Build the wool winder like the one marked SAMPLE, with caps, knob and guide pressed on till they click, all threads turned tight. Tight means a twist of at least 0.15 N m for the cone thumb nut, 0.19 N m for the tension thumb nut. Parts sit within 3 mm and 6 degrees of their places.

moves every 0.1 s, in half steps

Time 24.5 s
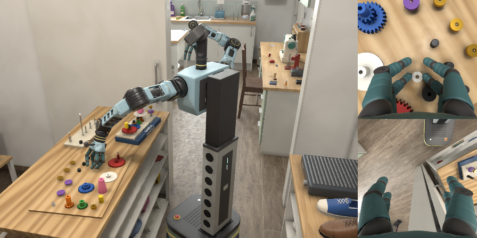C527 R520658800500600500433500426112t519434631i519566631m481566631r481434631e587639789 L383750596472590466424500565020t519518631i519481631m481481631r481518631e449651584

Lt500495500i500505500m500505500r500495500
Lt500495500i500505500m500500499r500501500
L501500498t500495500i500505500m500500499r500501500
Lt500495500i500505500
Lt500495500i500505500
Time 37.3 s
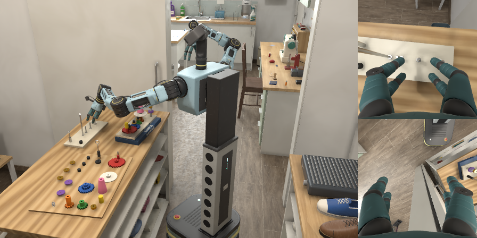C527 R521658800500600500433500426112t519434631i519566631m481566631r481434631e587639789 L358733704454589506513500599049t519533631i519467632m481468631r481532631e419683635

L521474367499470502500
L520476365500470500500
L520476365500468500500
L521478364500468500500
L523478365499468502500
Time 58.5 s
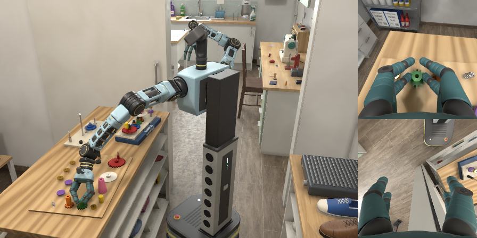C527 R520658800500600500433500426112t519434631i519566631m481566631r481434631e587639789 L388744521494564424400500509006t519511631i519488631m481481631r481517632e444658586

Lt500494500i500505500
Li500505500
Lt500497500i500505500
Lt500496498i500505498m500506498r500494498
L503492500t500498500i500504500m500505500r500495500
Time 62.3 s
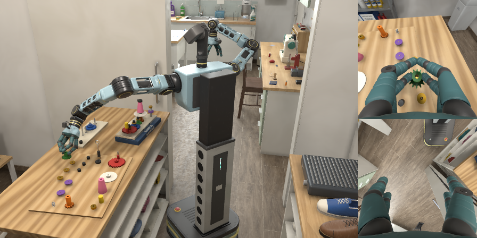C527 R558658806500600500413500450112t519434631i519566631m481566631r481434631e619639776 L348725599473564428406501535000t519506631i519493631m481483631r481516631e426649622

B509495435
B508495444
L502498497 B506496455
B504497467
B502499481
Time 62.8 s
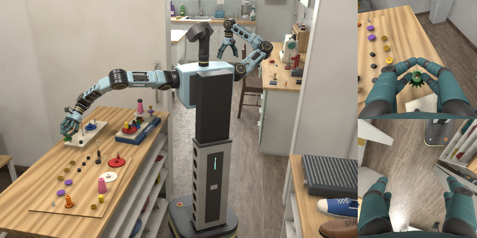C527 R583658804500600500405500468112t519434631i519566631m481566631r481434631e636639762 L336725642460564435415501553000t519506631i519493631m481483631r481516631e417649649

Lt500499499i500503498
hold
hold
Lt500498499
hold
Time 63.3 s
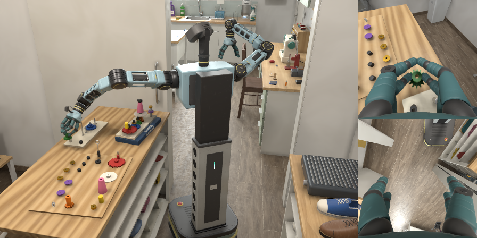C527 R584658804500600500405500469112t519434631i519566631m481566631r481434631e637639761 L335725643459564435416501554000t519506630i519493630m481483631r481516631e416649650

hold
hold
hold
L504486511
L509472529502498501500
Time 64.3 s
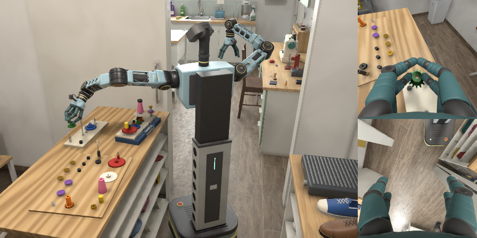C527 R584658804500600500405500469112t519434631i519566631m481566631r481434631e637639761 L339711659461564434414500551000t519506630i519493630m481483631r481516631e416647651

L527414602500492500500
L528430607500492500500
L531452613500492500500
L530482614500492500500
L529514609500492500500
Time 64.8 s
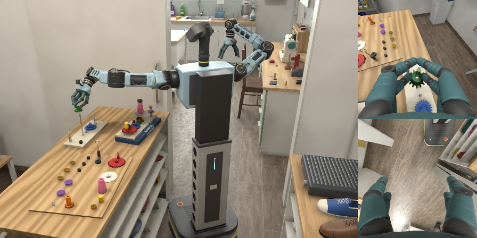C527 R584658804500600500405500469112t519434631i519566631m481566631r481434631e637639761 L345698682464565433412499547000t519506630i519493631m481483631r481516631e411653659

L525552588
L519582566498496499500
L513594539
L509592522500498500500
L506582509
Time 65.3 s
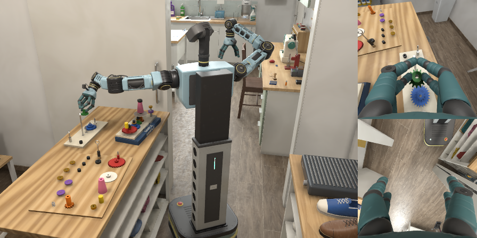C527 R584658804500600500405500469112t519434631i519566631m481566631r481434631e637639761 L348713695467564431410500544000t519506630i519493631m481483631r481516631e407665670

L505570504
L504556501
L503540500
L503522500
hold
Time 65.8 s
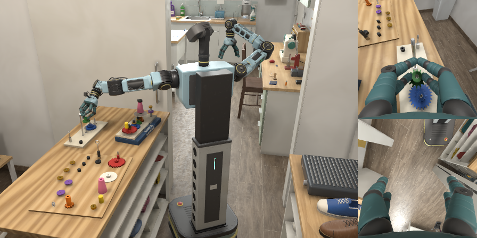C527 R584658804500600500405500469112t519434631i519566631m481566631r481434631e637639761 L348725696467564431410500544000t519506630i519493631m481483631r481516631e407669672

hold
hold
hold
L505496506i500503498
L509494514
L511496513
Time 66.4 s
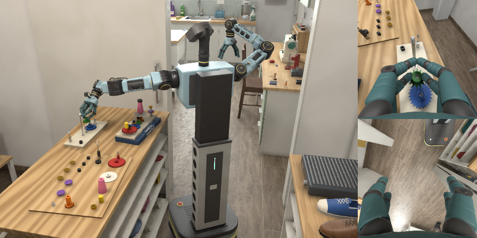C527 R584658804500600500405500469112t519434631i519566631m481566631r481434631e637639761 L349725697467564431410500544000t519506630i519493630m481483631r481516631e407669673

L506500505500502500500
L498508486
L489516472
L486520465
L488520469
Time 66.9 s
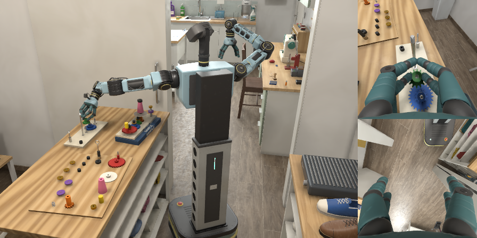C527 R584658804500600500405500469112t519434631i519566631m481566631r481434631e637639761 L348727695466564431410500544000t519506630i519493630m481483631r481516631e407669672

L493516480
L497514490
L500514497
L501520498
L501528498
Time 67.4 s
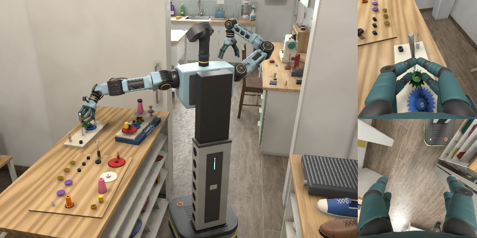C527 R584658804500600500405500469112t519434631i519566631m481566631r481434631e637639761 L347731693466564431410500544000t519506630i519493630m481483631r481516631e407669672

L502538497
L503544500
L504544498
L503536500
L501526498
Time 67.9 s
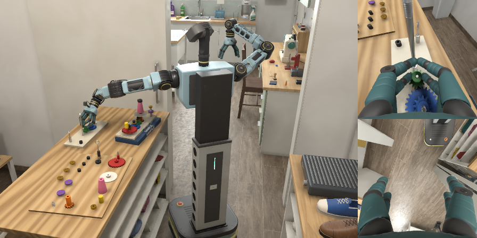C527 R584658804500600500405500469112t519434631i519566631m481566631r481434631e637639761 L347740693466564431410500544000t519506630i519493630m481483631r481516631e408673674

L501514498
hold
hold
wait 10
Lt500501500i500501500m500502499r500498499
Lt500513502i500489502m500495500r500506500
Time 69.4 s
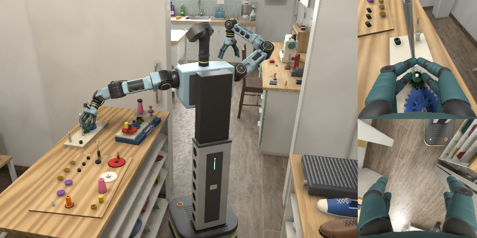C527 R584658804500600500405500469112t519434631i519566631m481566631r481434631e637639761 L347742693466564431410500544000t519506630i519493630m481483631r481516631e408674675

Lt500526501i500475501m500487500r500515500
Lt500528500i500472501m500484500r500517500
L502490497t500519499i500480500
L502480497t500508499m500493500
L504468491
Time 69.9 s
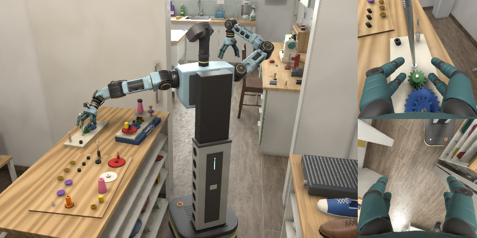C527 R584658804500600500405500469112t519434631i519566631m481566631r481434631e637639761 L347740692466564431410500544053t519535631i519466631m481467631r481532631e408674674

L508456486
L508438479t500499500
L508420479i500501500
L507398483
L505380486t500499500
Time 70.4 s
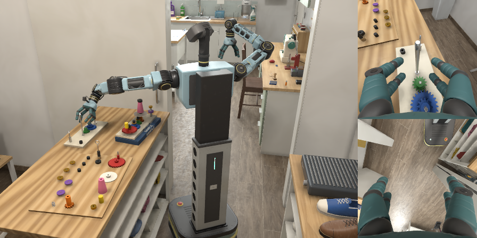C527 R584658804500600500405500469112t519434631i519566631m481566631r481434631e637639761 L348727689466565432411500545053t519534631i519465631m481467631r481533631e408664668

L504372481499498502500
L503378465497496500500e513454462
L505406436497492500500e519452454
L505442409497490500500
L505488389496488502500
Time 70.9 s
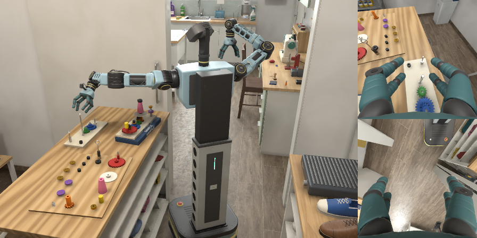C527 R584658804500600500405500469112t519434631i519566631m481566631r481434631e637639761 L348705680467564430409500542052t519534631i519466631m481467631r481534631e411653659

L506524380496488502500
L507546376496488502500
L507556376497488500500
L507560376497488500500
L507560376497488500500e513494479
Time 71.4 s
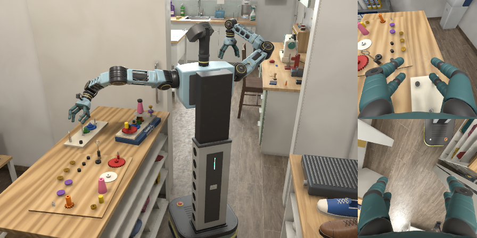C527 R584658804500600500405500469112t519434631i519566631m481566631r481434631e637639761 L349714655473561426406500534052t519534631i519466631m481467631r481534631e416645652

L507560376497488500500
L507560376497488500500
L509560377496488502500
L507560379496488502500
L507560383496490502500
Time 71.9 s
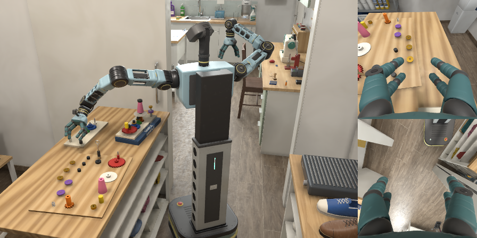C527 R584658804500600500405500469112t519434631i519566631m481566631r481434631e637639761 L350727629479559422403500526052t519534631i519466631m481467631r481534631e417646650

L506560388497490500500
L505556399497492500500
L504550414499492502500
L504538438
L502526460
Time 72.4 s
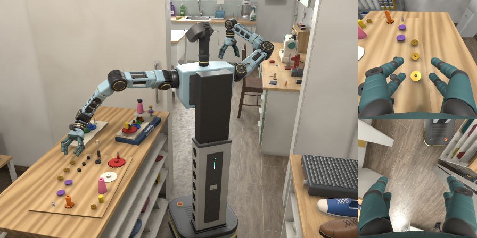C527 R584658804500600500405500469112t519434631i519566631m481566631r481434631e637639761 L351739609484557420402500519052t519534631i519466631m481467631r481534631e414653653

L503516480500498500500
hold
hold
hold
hold
L503506500t500495500i500505500m500505500r500495500
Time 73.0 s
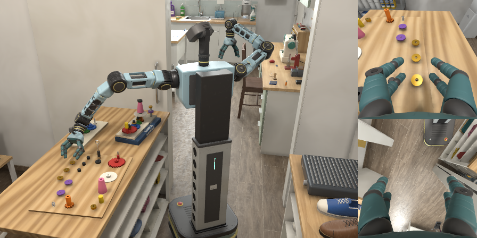C527 R584658804500600500405500469112t519434631i519566631m481566631r481434631e637639761 L351741606485557419402500518052t519534631i519466631m481467631r481534631e413655654

L503516500500502500500
L501528498t500495500i500505500m500505500r500495500
L500536500t500495500i500506500m500505500r500495500
L500532500t500495500i500506500m500505500r500495500
L503524500t500495500i500506500m500505500r500495500
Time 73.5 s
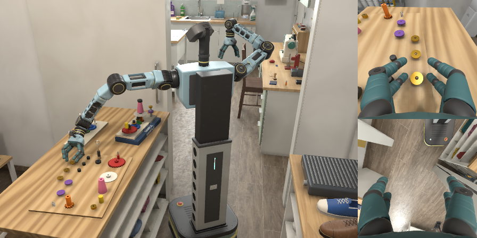C527 R584658804500600500405500469112t519434631i519566631m481566631r481434631e637639761 L351746606485557419402500519037t519527631i519473632m481473631r481527631e412659656

L503512500t500495500i500506500m500505500r500495500
Lt500495500i500506500m500505500r500495500
Lt500495500i500506500m500505500r500495500
L503500500500498500500t500495500i500506500m500505500r500495500
Lt500495500i500506500m500500499r500500499
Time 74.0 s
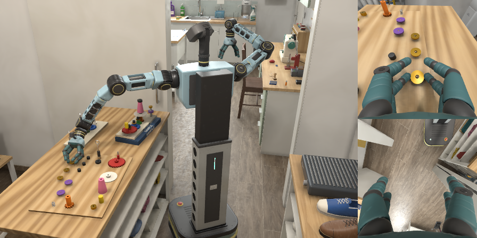C527 R584658804500600500405500469112t519434631i519566631m481566631r481434631e637639761 L351748606485557419402500519022t519519631i519481632m481478631r481522631e411660657

L501500498500500500500t500495500i500506500m500499500r500500499
Lt500495500i500506500
Lt500495500i500506499
Lt500495500i500506499r500501500
Lt500495500i500506500
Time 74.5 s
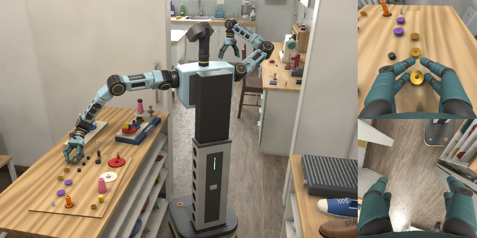C527 R584658804500600500405500469112t519434631i519566631m481566631r481434631e637639761 L351748606485557419402500519006t519512631i519489631m481477631r481522631e411660657

Lt500495500i500505500
L503498500t500495500i500505500
Lt500497500i500502500m500501500
Lt500497498i500506497m500507498r500494499
L503492500t500497500i500503500m500505500r500496501
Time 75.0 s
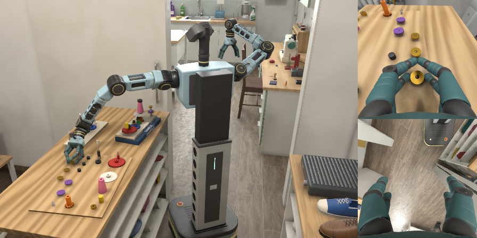C527 R584658804500600500405500469112t519434631i519566631m481566631r481434631e637639761 L351748606485557419402500519000t519507631i519493631m481478631r481522631e411660657

L501484498t500497500m500505500
L502472497t500497499i500505498m500504499r500497499
L502464497t500497498i500506497r500496498e514472478
L503466500m500504498
L503472500
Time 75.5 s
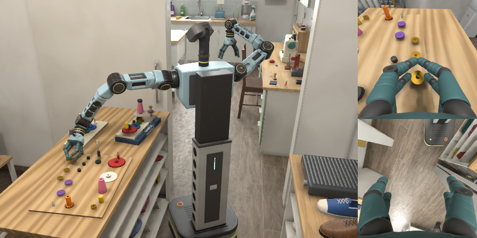C527 R584658804500600500405500469112t519434631i519566631m481566631r481434631e637639761 L351743606485557419402500519000t519507631i519494631m481480631r481522631e413656654

L501482498
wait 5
Li500504497
Lt500498498
Li500504498
Lt500498499
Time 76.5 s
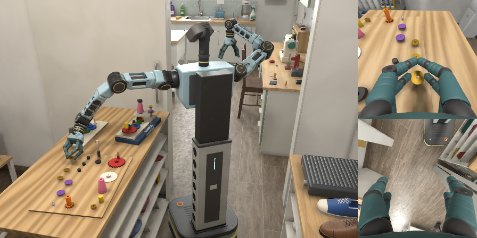C527 R584658804500600500405500469112t519434631i519566631m481566631r481434631e637639761 L351741606485557419402500519000t519507630i519494631m481480631r481522631e413655654

L503496500
L498490506
L491480516
L474466538500504500500i500504498
L460452558
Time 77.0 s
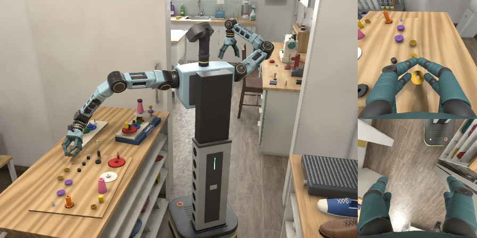C527 R584658804500600500405500469112t519434631i519566631m481566631r481434631e637639761 L348737610484557420402500520000t519507631i519494631m481480631r481522631e414654653

L450444578500506500500
L446438590499506502500
L449436596499508502500t500498499
L452436602499508502500
L460436605500508503500
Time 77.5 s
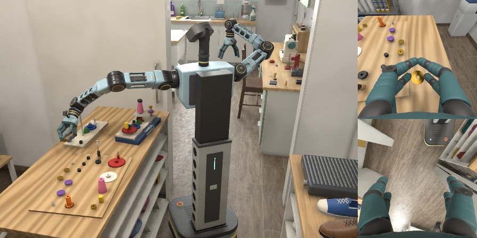C527 R584658804500600500405500469112t519434631i519566631m481566631r481434631e637639761 L337725630480557420403500524000t519507631i519494631m481480631r481522631e412654656

L466438607502508501500
L476438609500508500500
L484438610500508500500
L496440614499508502500
L505444615499508502500
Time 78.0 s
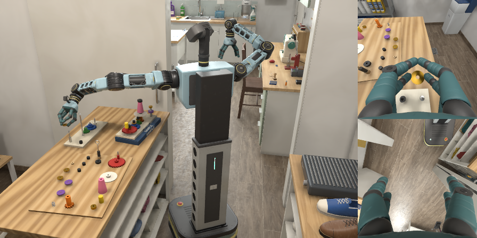C527 R584658804500600500405500469112t519434631i519566631m481566631r481434631e637639761 L333712653476558422405500530000t519507631i519494631m481480631r481522631e410657660

L515450618499508502500
L522454618500508500500
L532458618500508500500
L542464615499508502500i500503498
L551480612499506502500
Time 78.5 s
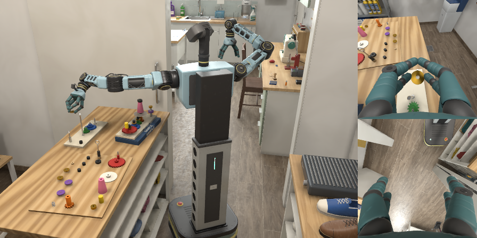C527 R584658804500600500405500469112t519434631i519566631m481566631r481434631e637639761 L338704678471557424407500536000t519507631i519494630m481480631r481522631e408661666

L558500607499506502500
L554530595500506500500
L549556578
L537574555
L526578532500502500500
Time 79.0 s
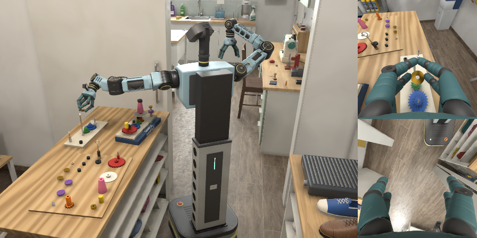C527 R584658804500600500405500469112t519434631i519566631m481566631r481434631e637639761 L347711695468557424408500538000t519507630i519494630m481480631r481522631e407668674

L514576515e499520522
L508570506
L504566501
L504560498
L503550500
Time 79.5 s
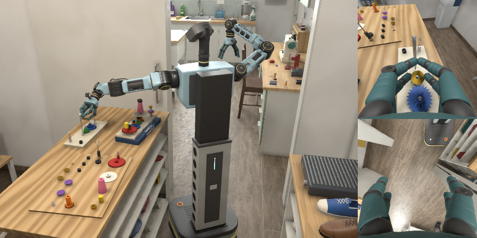C527 R584658804500600500405500469112t519434631i519566631m481566631r481434631e637639761 L348727697468557424408500539000t519507630i519494630m481480631r481522631e407672677

L501536498
L501520498
hold
hold
hold
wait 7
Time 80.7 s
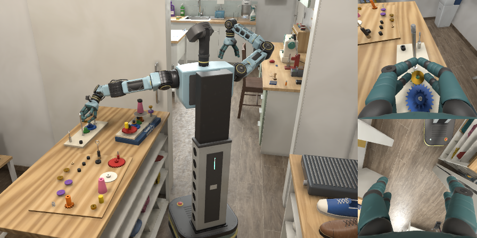C527 R584658804500600500405500469112t519434631i519566631m481566631r481434631e637639761 L348731697468557424408500539000t519507630i519494630m481480631r481522631e407674679

L500502493
L499508487
L497514480
L496518475
L497518480
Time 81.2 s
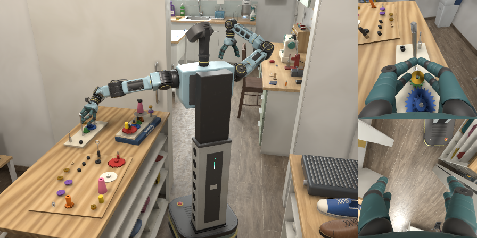C527 R584658804500600500405500469112t519434631i519566631m481566631r481434631e637639761 L347733694468557424408500539000t519507630i519494630m481480631r481522631e407674678

L499516487i500504499
L502514494
L502514497
L501516498
L501520498
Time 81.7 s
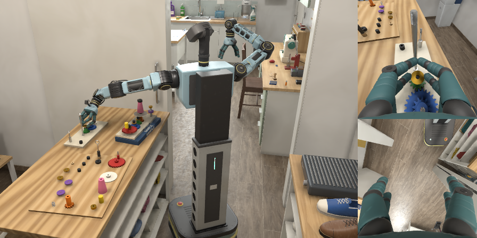C527 R584658804500600500405500469112t519434631i519566631m481566631r481434631e637639761 L347737693468557424408500539000t519507630i519494631m481480631r481522631e407675678

L501520498
L501516498
hold
hold
L504500498
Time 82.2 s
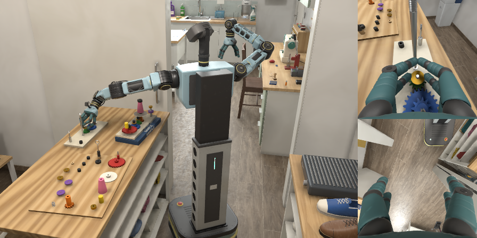C527 R584658804500600500405500469112t519434631i519566631m481566631r481434631e637639761 L347740693468557424408500539000t519507630i519494631m481480631r481522631e408676679

hold
hold
hold
hold
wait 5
L501498498500500497500t500499499i500502498m500503499
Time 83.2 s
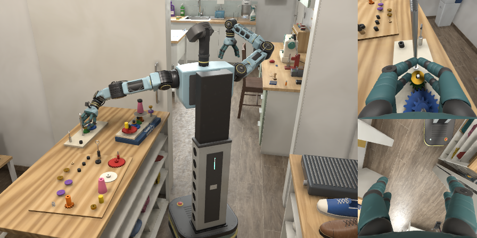C527 R584658804500600500405500469112t519434631i519566631m481566631r481434631e637639761 L347740693468557424408500539000t519507630i519494631m481481630r481522631e408676679

Lt500507501i500494500m500499500r500499500
Lt500517501i500483501m500494500r500504500
Lt500522501i500477501m500492501r500506501
L503492500m500492500r500506500
L503482502500500503500t500508499m500495500r500504500
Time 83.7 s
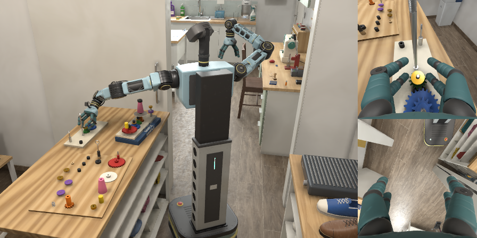C527 R584658804500600500405500469112t519434631i519566631m481566631r481434631e637639761 L347740693469557424408501539035t519527632i519475632m481474631r481526631e408676679

L504468505i500496500
L504452508
L504432505500498500500
L501412498500496500500
L496396485500494500500t500499500i500501499
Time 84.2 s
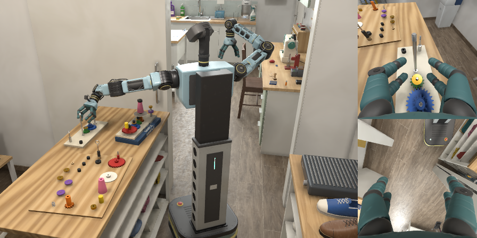C527 R584658804500600500405500469112t519434631i519566631m481566631r481434631e637639761 L347727694469557424408500538042t519529631i519471631m481472631r481528631e407672677

L488386469500492500500
L481392449498488499500i500501500
L475410429498486499500
L472442407500480500500
L471470391500476500500
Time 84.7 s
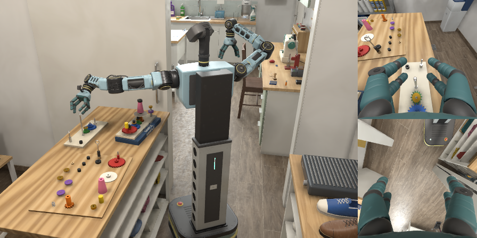C527 R584658804500600500405500469112t519434631i519566631m481566631r481434631e637639761 L343709681477558422404500529040t519528631i519472631m481472631r481528631e407664670

L477498379499474502500
L487516373499472502500
L501526371499472502500
L513532371500470500500
L530538375500470500500
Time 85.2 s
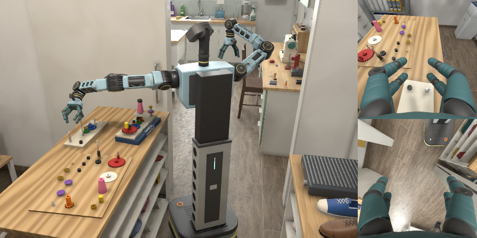C527 R584658804500600500405500469112t519434631i519566631m481566631r481434631e637639761 L342713654493557418400501508040t519528631i519472631m481472631r481528631e409660664

L543540380502470501500
L556542387502472501500
L567544393502472501500e518472461
L578546401502472501500e518476461
L583546412503474500500
